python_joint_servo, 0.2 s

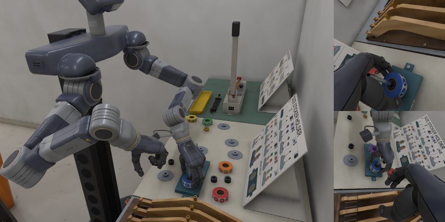R joints 92 67 -65 108 101 -93 -43, 361 -329 208, 1 1 -100, 54 84 1, 44, tips 15 17 124, 24 76 125, 6 76 125, -10 40 66, -21 39 59. L joints -1 63 -89 84 33 -64 55, 437 -160 45, 0 0 -100, -79 62 0, 52, tips 15 -12 125, 24 -79 126, 6 -79 126, -10 -43 56, -22 -41 51. Torso joints 589. Base. Camera 637 -874 697, -32 83 -45, 94 34 -5
right.servo_j([1.601, 1.164, -1.138, 1.888, 1.763, -1.620, -0.745])
right.gripper.move(0.044)
right.move_thumb(0.015, 0.017, 0.124)
right.move_index(0.024, 0.076, 0.125)
right.move_middle(0.006, 0.076, 0.125)
right.move_ring(-0.010, 0.040, 0.066)
right.move_little(-0.021, 0.039, 0.059)
left.servo_j([-0.022, 1.097, -1.550, 1.463, 0.583, -1.123, 0.952])
left.gripper.move(0.052)
left.move_thumb(0.015, -0.012, 0.125)
left.move_index(0.024, -0.079, 0.126)
left.move_middle(0.006, -0.079, 0.126)
left.move_ring(-0.010, -0.043, 0.056)
left.move_little(-0.022, -0.041, 0.051)
torso.move(0.589)
base.move(0.000, 0.000, 0.000)

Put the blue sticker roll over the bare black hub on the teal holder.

right.servo_j([1.603, 1.164, -1.138, 1.889, 1.763, -1.621, -0.745])
right.move_thumb(0.015, 0.016, 0.124)
right.move_ring(-0.010, 0.041, 0.065)
right.move_little(-0.022, 0.039, 0.059)
left.servo_j([-0.021, 1.100, -1.546, 1.469, 0.586, -1.127, 0.950])
left.gripper.move(0.059)
left.move_thumb(0.015, -0.007, 0.124)
left.move_index(0.024, -0.085, 0.126)
left.move_middle(0.006, -0.085, 0.126)
left.move_ring(-0.011, -0.042, 0.056)
left.move_little(-0.022, -0.041, 0.052)
